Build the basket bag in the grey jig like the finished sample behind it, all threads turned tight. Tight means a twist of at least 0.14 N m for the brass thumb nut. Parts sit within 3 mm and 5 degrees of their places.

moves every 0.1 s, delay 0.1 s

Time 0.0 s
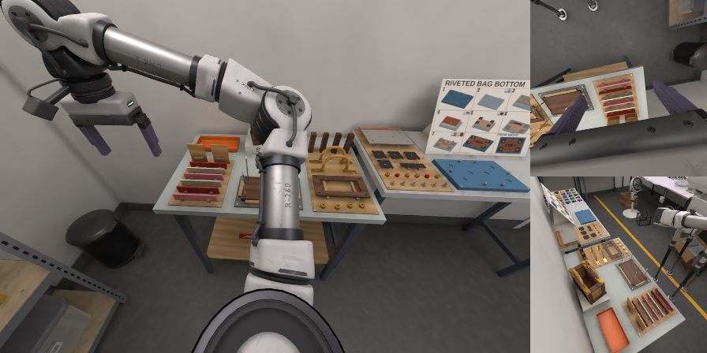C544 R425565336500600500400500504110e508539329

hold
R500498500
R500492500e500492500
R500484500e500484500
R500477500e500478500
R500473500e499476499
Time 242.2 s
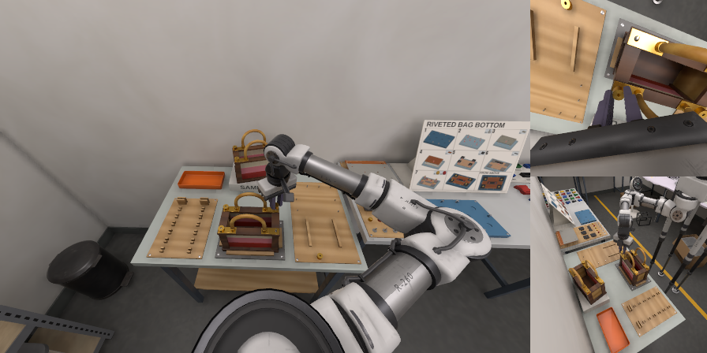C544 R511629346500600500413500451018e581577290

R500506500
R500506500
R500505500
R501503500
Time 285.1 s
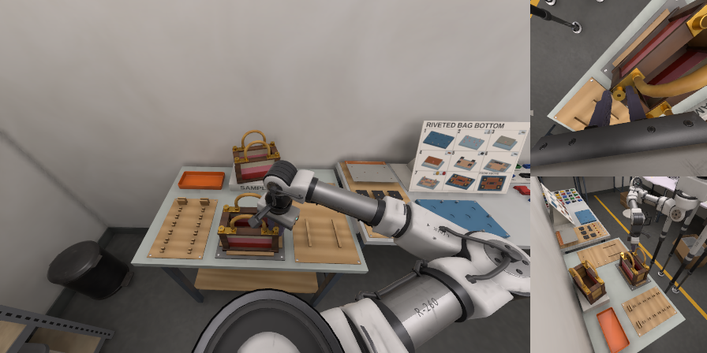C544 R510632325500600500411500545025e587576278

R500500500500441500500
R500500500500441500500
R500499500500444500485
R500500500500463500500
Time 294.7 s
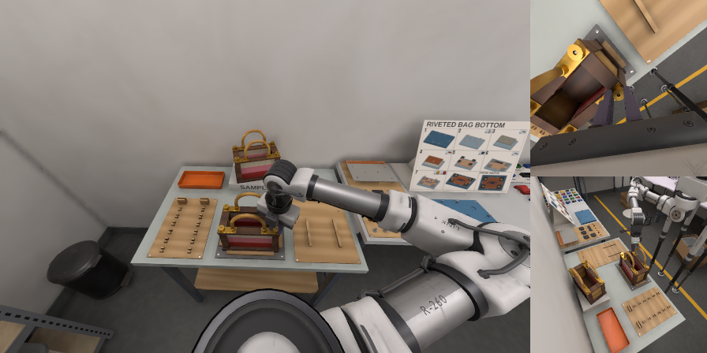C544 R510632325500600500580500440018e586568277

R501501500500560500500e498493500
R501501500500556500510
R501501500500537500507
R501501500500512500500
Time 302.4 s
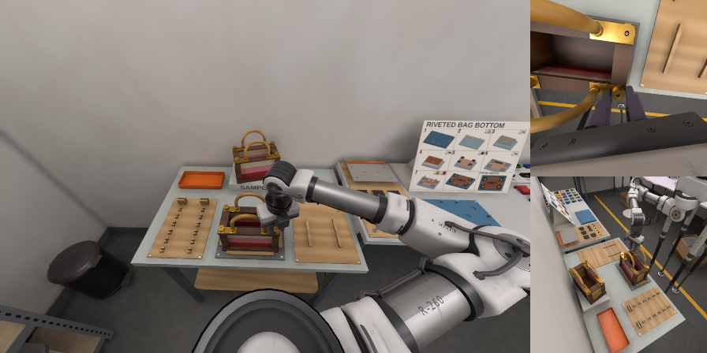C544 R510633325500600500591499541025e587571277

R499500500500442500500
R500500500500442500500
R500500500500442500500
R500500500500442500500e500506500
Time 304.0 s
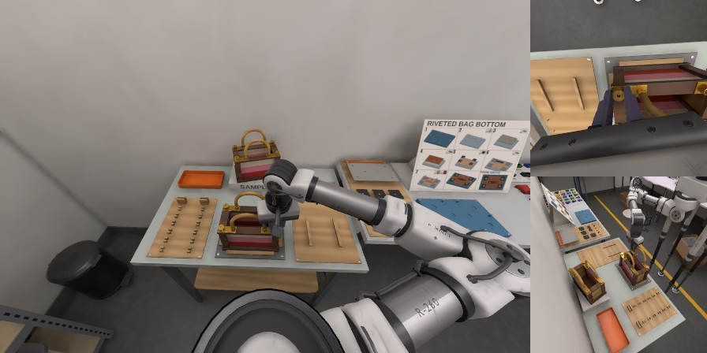C544 R510631325500600500401500486018e587576277

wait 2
R501500500500523500500e500502500
R501500500500545500500
R501500500500558500500
R501500500500559500500
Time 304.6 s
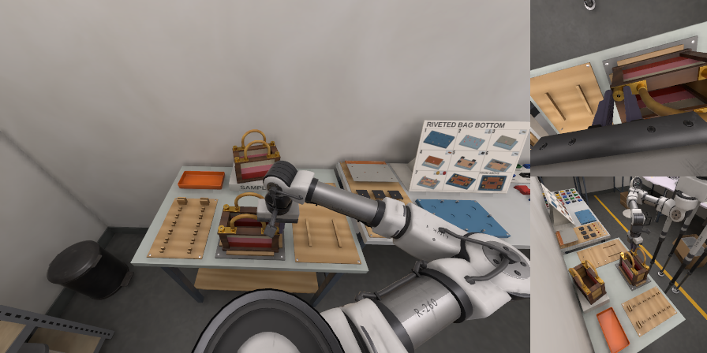C544 R510633325500600500401500515018e587577277

R501500500500559500500
R501500500500559500500
R501500500500559500500e500499500
R501500500500560500500
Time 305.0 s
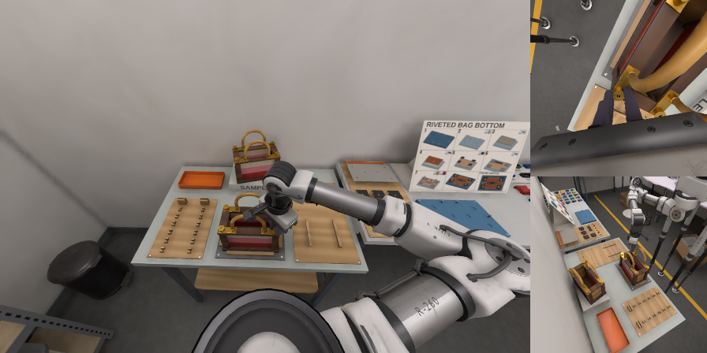C544 R510633325500600500452500588018e587575278

R501500500500560500500
R502501500500559500500
R502501500500559500500
R502501500500559500500e501499498
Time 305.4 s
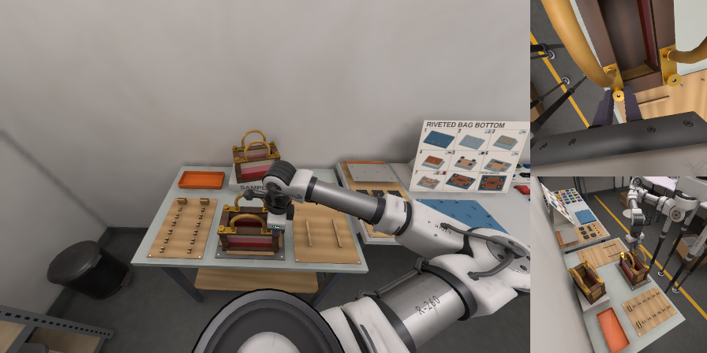C544 R510632325500600500521500598018e587574278

R501501500500560500500
R501501499500557500500
R501501499500546500500
R501501499500533500500
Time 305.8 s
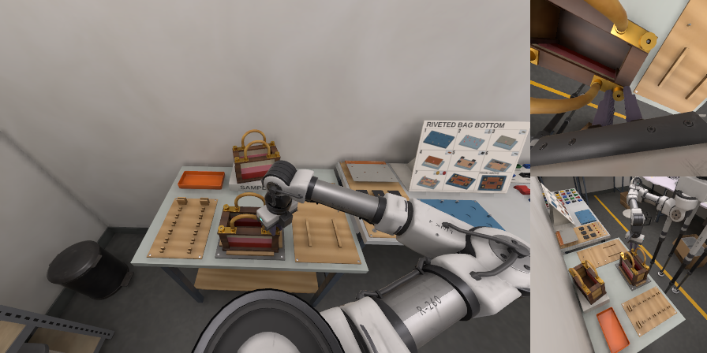C544 R510633325500600500585500552018e587573278

R501501499500526500500
R501501499499525500500
R501501499499525500500
R501501499499524500500
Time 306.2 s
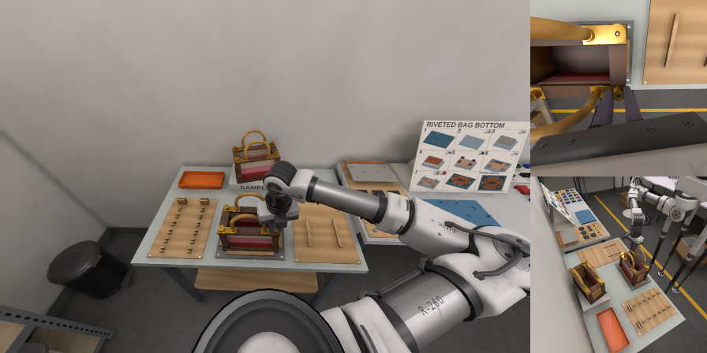C544 R510633325500600501599500513018e587571277

R501500499500524500500e500500499
R501500499500525499500
R501500499500525499500
R501501499499524500500
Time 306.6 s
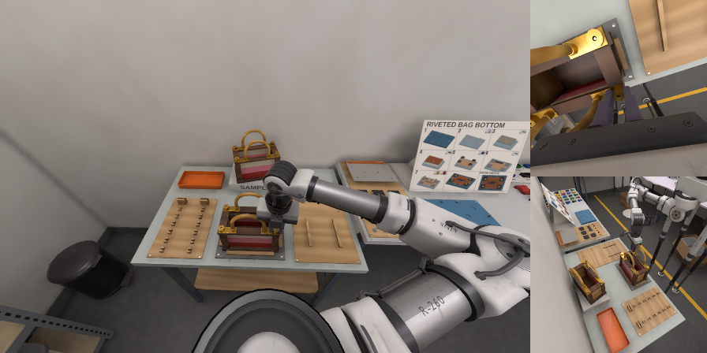C544 R510632325500600501598500481018e587571277

R501501500499519500500
R500500500500492500500
hold
hold
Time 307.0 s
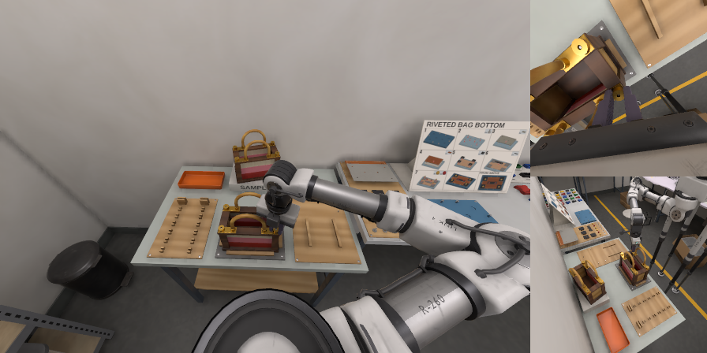C544 R510632325500600500594500465018e586570277

hold
hold
R500500500500500500510
R500500500500500500508
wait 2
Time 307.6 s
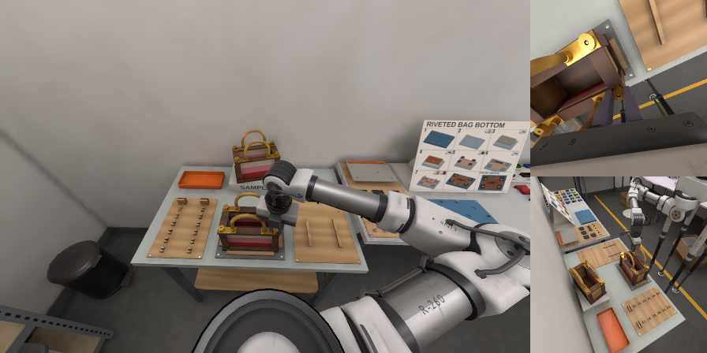C544 R510632325500600500596500472025e586570277

hold
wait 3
R500490500
R500479500
R500465500
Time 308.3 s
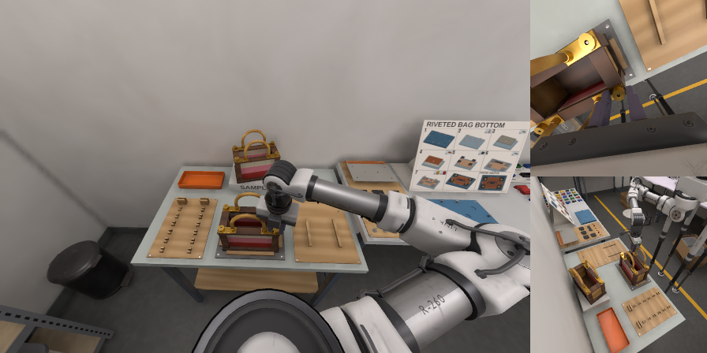C544 R510630325500600500596500472026e586568277

R500456499500500500534
R501450499
R505450497e499481492
R514456492
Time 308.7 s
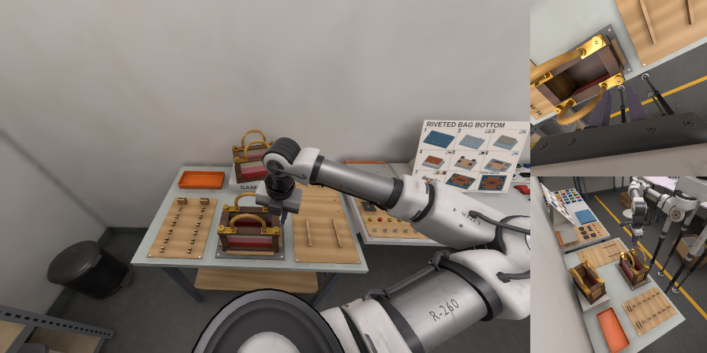C544 R510614325500600501596500472026e586561276

R522464488
R523475488
R517484491e503491476
R509493495e501492485
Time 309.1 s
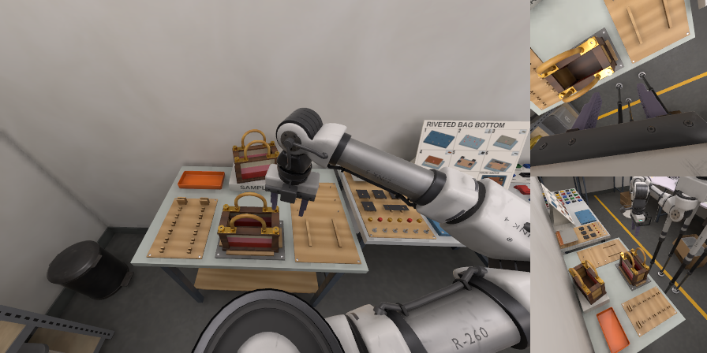C544 R518598321500600501596500472060e588556264

Re500495494
hold
hold
hold
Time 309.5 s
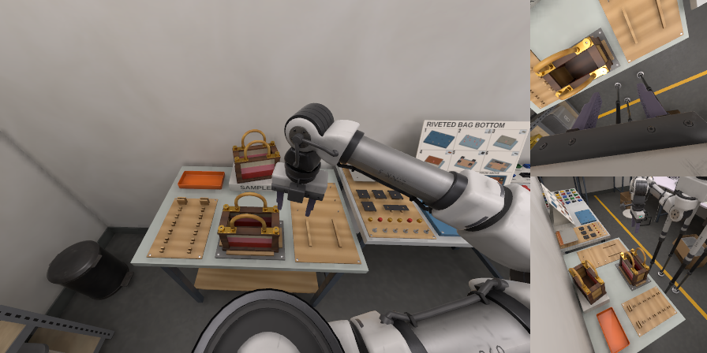C544 R520597320500600500596500472060e588555263

hold
hold
hold
hold
